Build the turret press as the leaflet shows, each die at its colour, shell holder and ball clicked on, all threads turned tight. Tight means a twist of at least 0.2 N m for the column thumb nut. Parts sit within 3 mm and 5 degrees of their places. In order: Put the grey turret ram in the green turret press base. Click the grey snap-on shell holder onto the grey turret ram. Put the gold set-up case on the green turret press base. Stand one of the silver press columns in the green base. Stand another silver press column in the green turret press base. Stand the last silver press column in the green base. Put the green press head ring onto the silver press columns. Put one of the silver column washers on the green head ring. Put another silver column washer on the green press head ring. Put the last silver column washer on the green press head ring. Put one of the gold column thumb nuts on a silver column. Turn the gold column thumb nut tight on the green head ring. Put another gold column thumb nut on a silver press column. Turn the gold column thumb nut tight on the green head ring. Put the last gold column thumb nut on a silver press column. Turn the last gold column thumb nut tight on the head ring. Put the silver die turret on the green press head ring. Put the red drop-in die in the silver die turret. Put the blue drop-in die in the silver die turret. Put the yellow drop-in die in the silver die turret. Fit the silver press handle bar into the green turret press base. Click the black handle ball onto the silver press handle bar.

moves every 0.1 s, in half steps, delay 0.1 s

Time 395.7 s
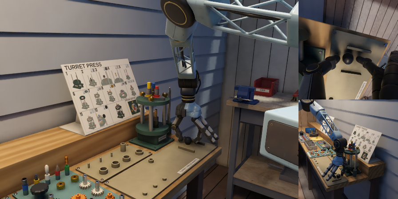C514 R547618530504600498590495456048t500463676i530622659m500534678r470625657e528478441

Rt500501500i500502498m500499500
Rt500504500m500495500
hold
Rt500504500i500503497
Rt500504500m500496500
Rt500504500m500496500
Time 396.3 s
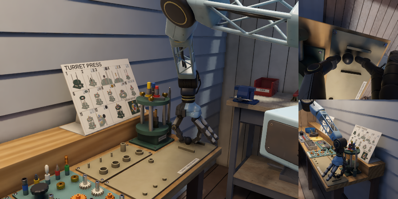C514 R548618530504600498590495456040t500466676i530621660m500530678r470625657e528478441

Rt500504500m500496500
Rt500504500m500496500
Rt500501500m500496500
Rt500504499i500503497m500493498r500499501
Rt500512496i500500499m500481493r500493506
Rt500521493i500496503m500469487
R500496500t500522492i500494505m500468486r500493506
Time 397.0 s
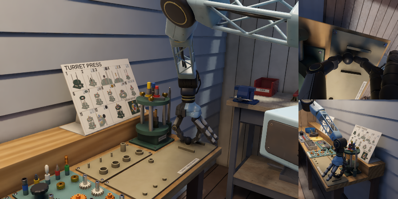C514 R548618530504600498590495456031t500471676i530620662m500525678r470624658e528478441

R500480500t500523492i500495504m500468486r500492506
R500460500i500496503r500492506
R500436500i500496502r500492506
R500418500i500497502m500467486r500492505
R500402500i500498501r500492505e501444474
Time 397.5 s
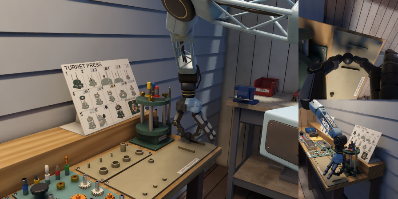C514 R548610530504600498590495456028t500472675i530610669m500524677r470612667e528473439

R498394501i500495503e502444472
R493392508498496501500i500495503r500493504e507444475
R489394515497490500500
R480398527499484498500i500496502
R471402538499480498500
